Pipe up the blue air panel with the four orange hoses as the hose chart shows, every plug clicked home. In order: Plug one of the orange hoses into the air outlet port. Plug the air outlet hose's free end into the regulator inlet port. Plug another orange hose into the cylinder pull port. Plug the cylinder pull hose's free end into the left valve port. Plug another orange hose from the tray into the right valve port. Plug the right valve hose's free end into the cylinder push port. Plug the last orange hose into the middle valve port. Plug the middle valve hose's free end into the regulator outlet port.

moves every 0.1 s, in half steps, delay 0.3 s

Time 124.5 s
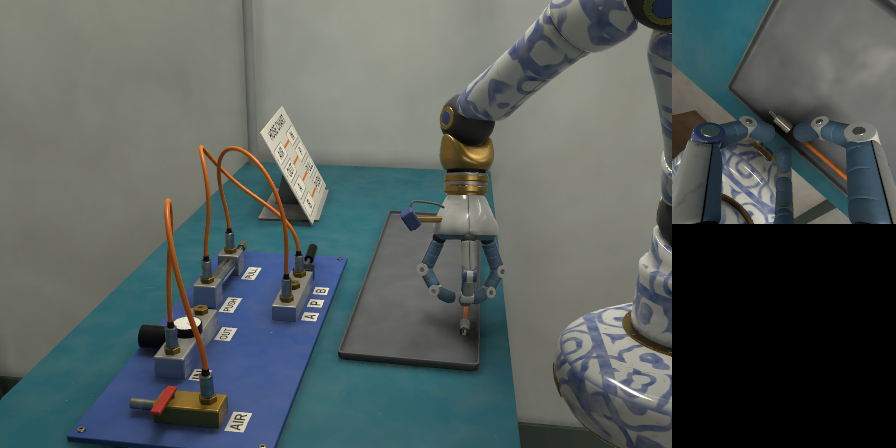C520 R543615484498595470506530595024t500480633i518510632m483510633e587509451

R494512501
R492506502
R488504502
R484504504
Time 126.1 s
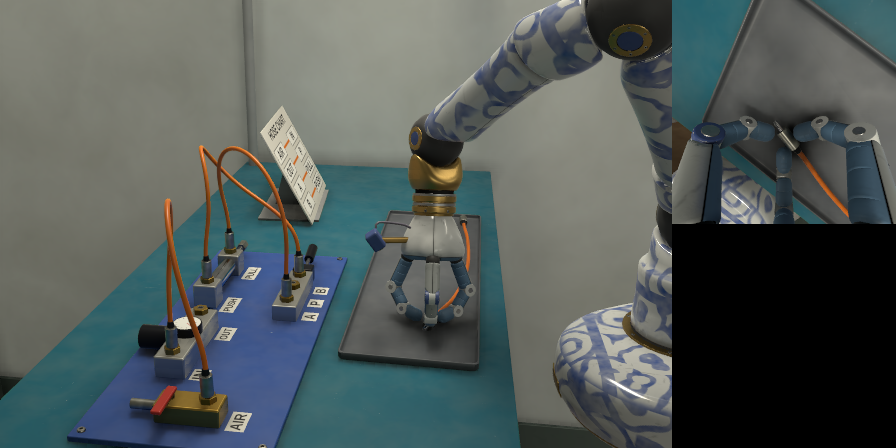C520 R532621485497596473509528596024t500480633i518510632m483510633e577515450

R510492527484518504500
R510494527484518504500
R509494520488514502500
R506496515491510500500
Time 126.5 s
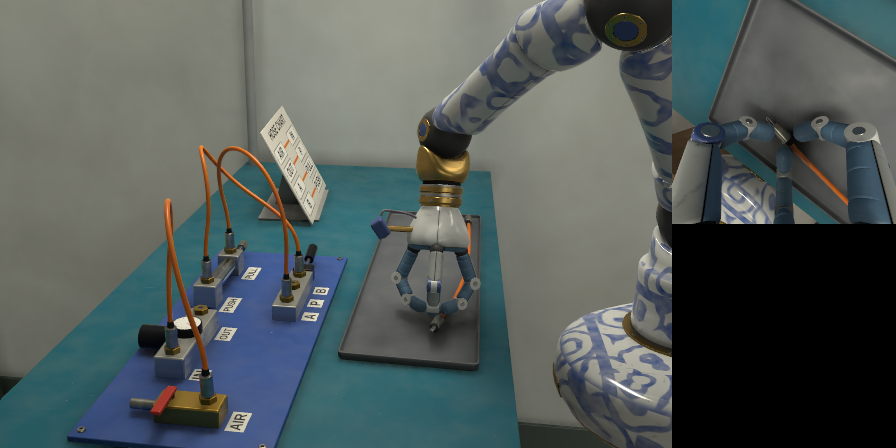C520 R534619489493593465517536592024t500480633i518510632m483510633e576513456

R502498508496506500500
hold
hold
R502502495496500500500
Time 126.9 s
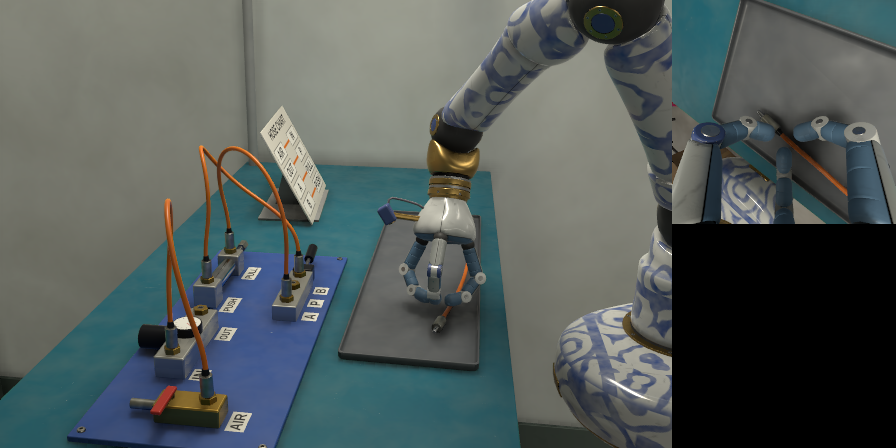C520 R535618492487590459525543586024t500480633i518510632m483510633e574513461

R504504491490502503500
R505506488485502506500
R506508486482502505500
R507510487482502505500
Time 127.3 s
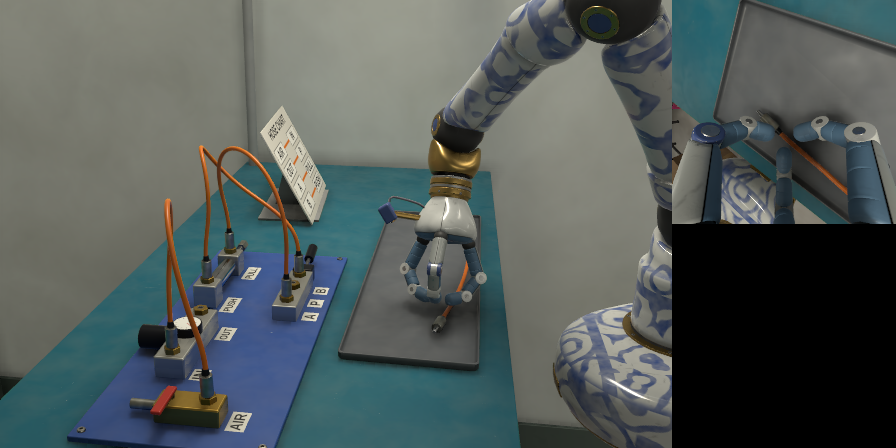C520 R535618492487589457526545586024t500480633i518510632m483510633e574513461

R506512490484502504500
R503514494
R501518497
R501512497
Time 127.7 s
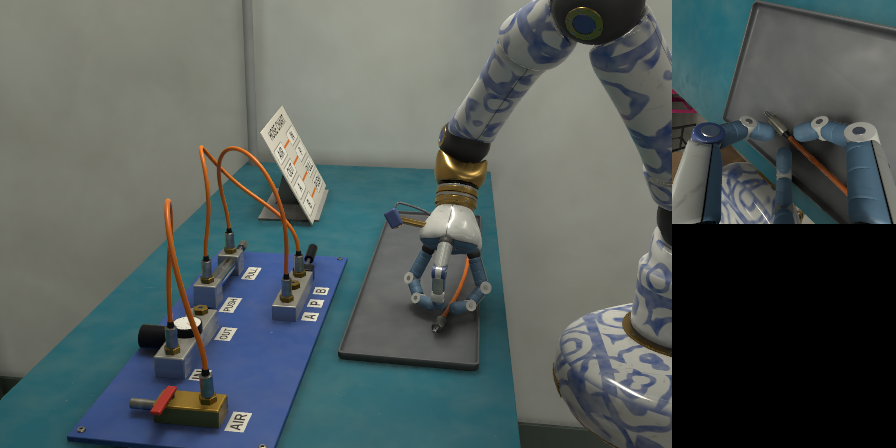C520 R537620489483582446525557578024t500480633i518510632m483510633e570514466

hold
Ri500501501
hold
Rt500503500i498500501m501500501
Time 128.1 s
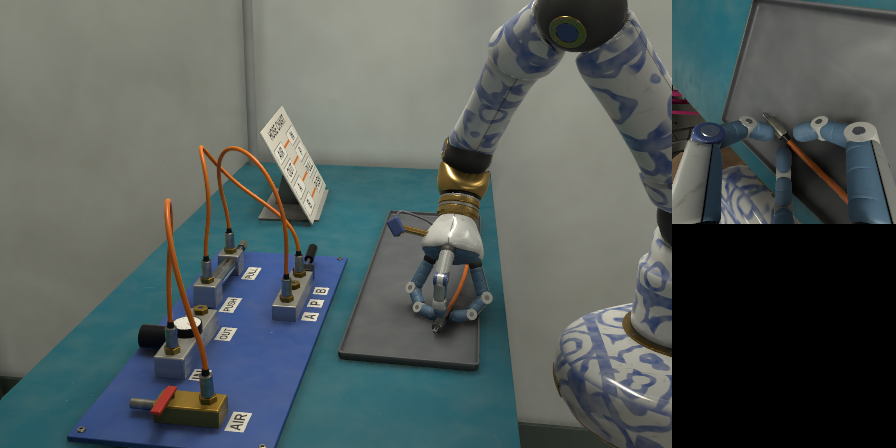C520 R537622488482581444525559577023t500480633i517509632m484509632e568515467

Rt500505500i496498500m503499501
R501506497t500505500m503499501
Rt500505500i495498500m504498500
R500506500t500499500i496499500m504499500
Rt500499500i496499500m504498500
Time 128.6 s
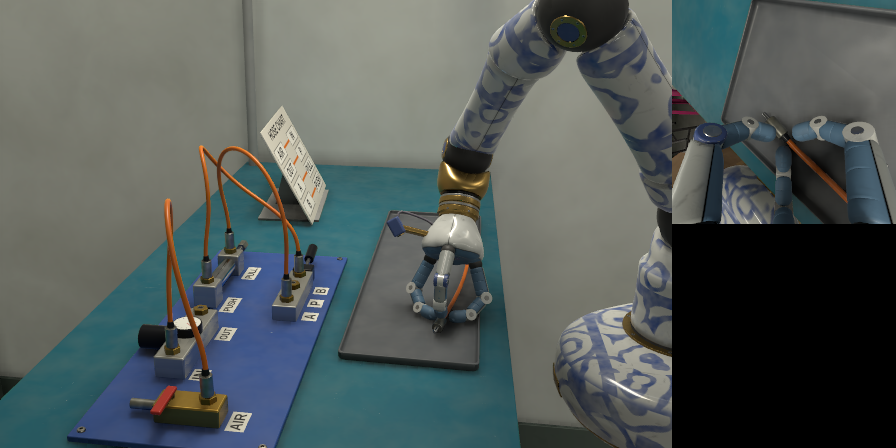C520 R537622488482581444525558577018t500484633i516508632m485508632e568516467

R500508500i495498500m504498500
Rm504499500
R501504497i498500500m504499500
R501494497t500502499i497500498m503500498
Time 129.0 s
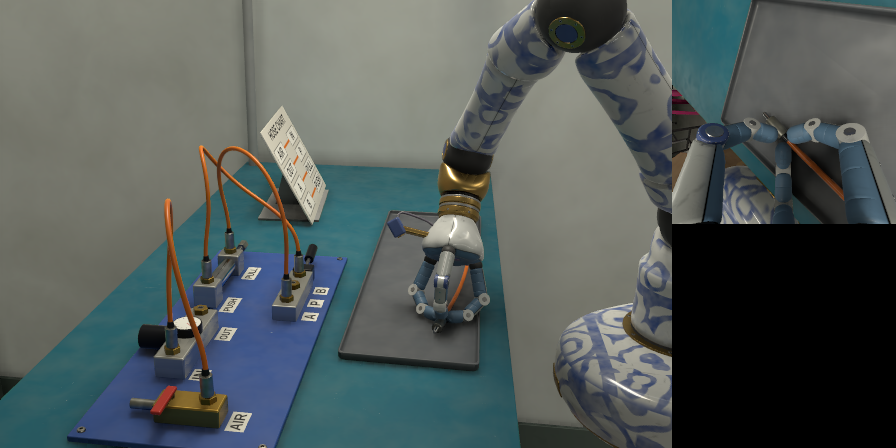C520 R537623488482581444525559577011t500483632i511505632m490505632e567516467

R501482497t500505498i494499496m505499496
R500472500
R500466500i494498497m506498497e530476505
R500458500t500502499i493498496m507497496e537474505
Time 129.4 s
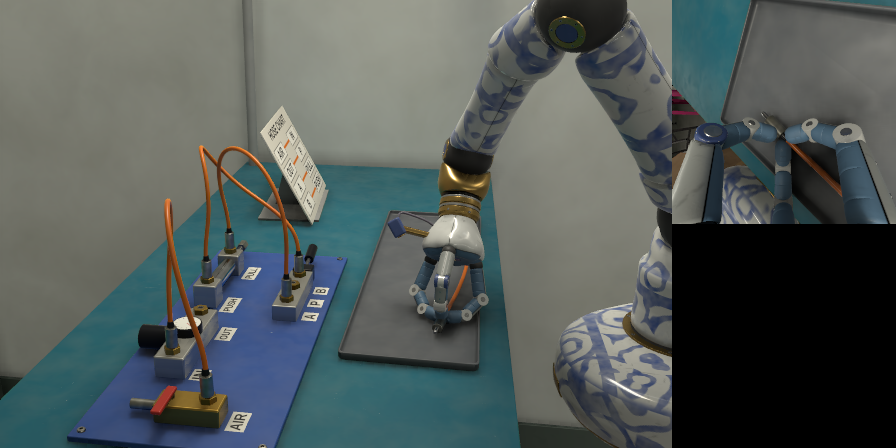C520 R537622488482581444525559577009t500484632i510504633m491504633e569515466

R500454500m506498496
R500460500t500501500i494498497m506498497
R500470500
R500484500
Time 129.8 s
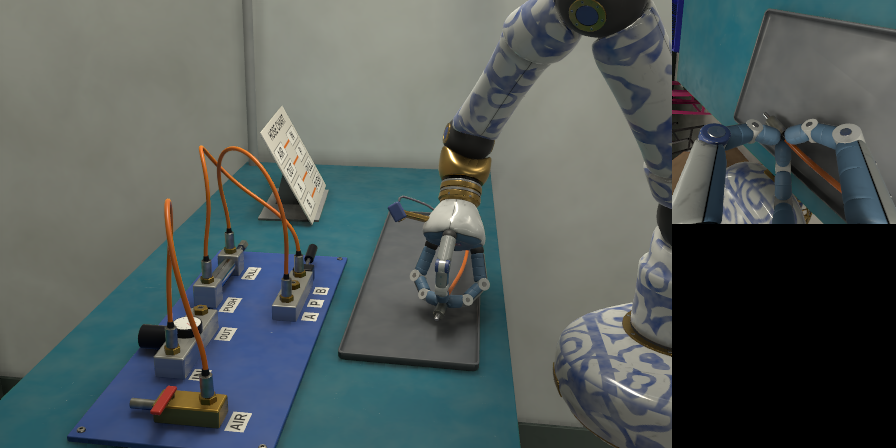C520 R537615488482581444525559577007t500487631i510504633m491504633e574511467

Rt500501500
hold
Ri493498496m506498496
Rt500501500
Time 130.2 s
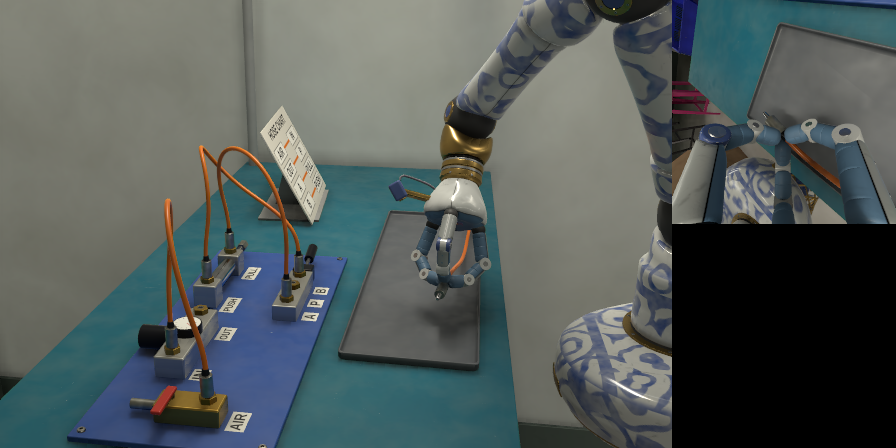C520 R537609488482581444525559577006t500487631i510504633m491504633e580508467

R496498500502496504500
R492496502506494503500
R486496503511490508500
R482494505516484509500
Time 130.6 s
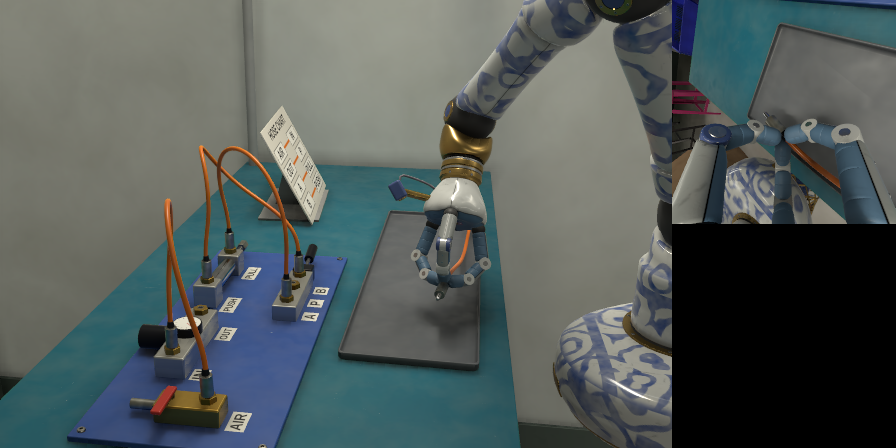C520 R537609488482581444525559577006t500488631i510504633m491504633e580508467

R478492505520480512500
R476490506524478515500
R474490507525476516500
R474490507524474515500
